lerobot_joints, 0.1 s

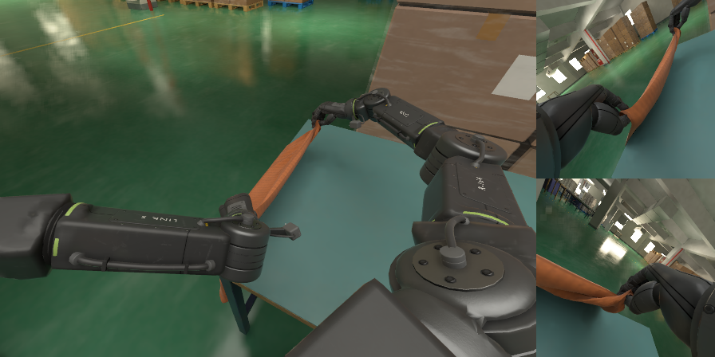R joints 54 72 -55 51 -40 46 114, 577 -568 132, 38 21 -90, 87 24 42, 0, tips 7 44 100, 19 44 105, 2 51 108, -10 40 103, -23 42 92. L joints 97 -7 -108 113 35 -81 120, 389 -187 132, 20 -24 -95, -93 25 -26, 0, tips 13 -45 100, 18 -52 106, 2 -43 104, -11 -42 103, -23 -43 92. Torso joints 687. Base. Head -35 45. Camera 120 -50 559, 58 -40 -71, -57 -82 0
{"right_j1.pos": 53.6, "right_j2.pos": 72.1, "right_j3.pos": -55.3, "right_j4.pos": 51.4, "right_j5.pos": -40.3, "right_j6.pos": 46.4, "right_j7.pos": 113.9, "right_grip.pos": 0, "right_thumb_x.pos": 7.2, "right_thumb_y.pos": 44.3, "right_thumb_z.pos": 99.6, "right_index_x.pos": 19.1, "right_index_y.pos": 44.4, "right_index_z.pos": 104.9, "right_middle_x.pos": 1.8, "right_middle_y.pos": 50.5, "right_middle_z.pos": 107.7, "right_ring_x.pos": -10.3, "right_ring_y.pos": 39.8, "right_ring_z.pos": 102.5, "right_little_x.pos": -23.0, "right_little_y.pos": 41.8, "right_little_z.pos": 92.0, "left_j1.pos": 96.8, "left_j2.pos": -6.7, "left_j3.pos": -108.1, "left_j4.pos": 113.0, "left_j5.pos": 34.8, "left_j6.pos": -80.9, "left_j7.pos": 120.4, "left_grip.pos": 0, "left_thumb_x.pos": 13.2, "left_thumb_y.pos": -45.1, "left_thumb_z.pos": 99.5, "left_index_x.pos": 17.8, "left_index_y.pos": -51.9, "left_index_z.pos": 106.3, "left_middle_x.pos": 2.4, "left_middle_y.pos": -43.4, "left_middle_z.pos": 103.6, "left_ring_x.pos": -10.9, "left_ring_y.pos": -41.6, "left_ring_z.pos": 102.5, "left_little_x.pos": -22.9, "left_little_y.pos": -42.9, "left_little_z.pos": 92.0, "t1.pos": 686.8, "forward.pos": 0.0, "left.pos": 0.0, "turn_left.pos": 0.0, "pan.pos": -35.0, "tilt.pos": 45.1}

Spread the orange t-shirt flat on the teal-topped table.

{"right_j1.pos": 53.7, "right_j2.pos": 72.0, "right_j3.pos": -55.3, "right_j4.pos": 51.2, "right_j5.pos": -40.4, "right_j6.pos": 46.7, "right_j7.pos": 113.9, "right_grip.pos": 0, "right_thumb_x.pos": 17.3, "right_thumb_y.pos": 67.7, "right_thumb_z.pos": 83.8, "right_index_x.pos": 15.9, "right_index_y.pos": 26.2, "right_index_z.pos": 95.4, "right_middle_x.pos": 3.7, "right_middle_y.pos": 35.7, "right_middle_z.pos": 99.4, "right_ring_x.pos": -10.3, "right_ring_y.pos": 39.8, "right_ring_z.pos": 102.5, "right_little_x.pos": -22.9, "right_little_y.pos": 41.7, "right_little_z.pos": 92.0, "left_j1.pos": 96.8, "left_j2.pos": -6.7, "left_j3.pos": -108.1, "left_j4.pos": 113.1, "left_j5.pos": 34.9, "left_j6.pos": -80.9, "left_j7.pos": 120.4, "left_grip.pos": 0, "left_thumb_x.pos": 17.2, "left_thumb_y.pos": -66.3, "left_thumb_z.pos": 84.8, "left_index_x.pos": 16.3, "left_index_y.pos": -28.1, "left_index_z.pos": 95.7, "left_middle_x.pos": 3.7, "left_middle_y.pos": -36.6, "left_middle_z.pos": 99.9, "left_ring_x.pos": -11.0, "left_ring_y.pos": -41.6, "left_ring_z.pos": 102.5, "left_little_x.pos": -22.8, "left_little_y.pos": -42.8, "left_little_z.pos": 92.0, "t1.pos": 686.8, "forward.pos": -3.5, "left.pos": -1.9, "turn_left.pos": 0.0, "pan.pos": -34.9, "tilt.pos": 45.1}
